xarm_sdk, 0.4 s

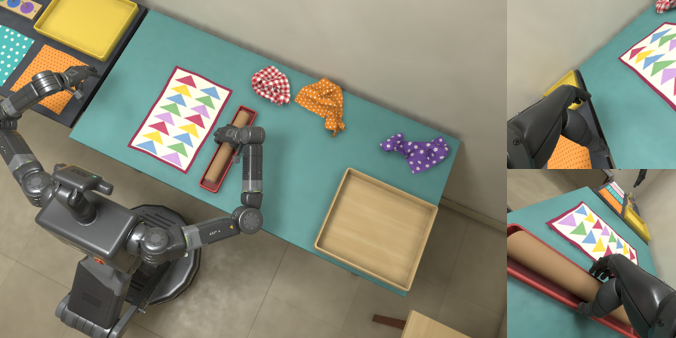R 538 -237 44, 0 0 -100, 0 100 0, 64, tips 15 7 124, 21 86 125, 4 86 125, -12 87 122, -28 90 109. L 474 315 195, 0 0 -100, -100 0 0, 96, tips 15 12 123, 21 -106 124, 4 -106 125, -13 -107 122, -28 -104 102. Base. Camera 71 -559 1626, 25 11 -96, 43 -90 1
right.set_servo_cartesian([537.8, -237.0, 43.9, -179.9, 0.2, 179.8])
right.set_gripper_position(570)
right.move_thumb(15.1, 7.0, 124.3)
right.move_index(21.0, 86.4, 125.2)
right.move_middle(4.1, 86.3, 125.0)
right.move_ring(-12.4, 87.0, 121.6)
right.move_little(-27.6, 89.5, 109.1)
left.set_servo_cartesian([473.7, 315.0, 194.7, 179.9, -0.1, -90.0])
left.set_gripper_position(850)
left.move_thumb(15.1, 12.0, 123.1)
left.move_index(21.1, -105.7, 124.2)
left.move_middle(4.0, -106.2, 125.3)
left.move_ring(-12.5, -106.9, 121.5)
left.move_little(-28.1, -104.4, 102.2)
base.move(0.0, 0.0, 0.0)

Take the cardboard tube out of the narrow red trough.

right.set_servo_cartesian([537.9, -236.2, 43.8, -180.0, 0.3, 179.8])
right.set_gripper_position(360)
right.move_thumb(15.1, 22.0, 124.4)
right.move_index(20.9, 69.1, 125.3)
right.move_middle(4.1, 85.7, 125.4)
right.move_ring(-12.4, 69.7, 121.7)
right.move_little(-27.4, 74.0, 109.6)
left.set_servo_cartesian([473.7, 315.2, 194.7, 179.9, 0.0, -90.0])
base.move(0.1, 0.1, 0.0)
